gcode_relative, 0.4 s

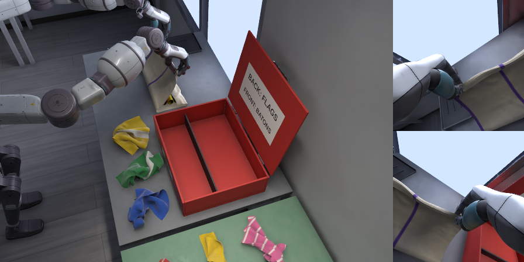R 1031 -70 194, -5 0 -100, 100 1 -5, 0, tips 22 53 151, 30 71 154, 6 67 152. L 1033 211 192, -6 1 -100, -100 1 6, 0, tips 23 -52 152, 29 -70 155, 6 -63 151. Base. Camera 737 -1238 1254, 20 59 -78, 95 -32 0

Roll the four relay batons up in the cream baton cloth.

T1 G91 G1 X0.1 Y0.3 Z-27.0 A0.0 B-1.6 C0.0 S0.0
T2 G91 G1 X-0.2 Y-0.1 Z-27.2 A-0.1 B-1.9 C0.0 S0.0
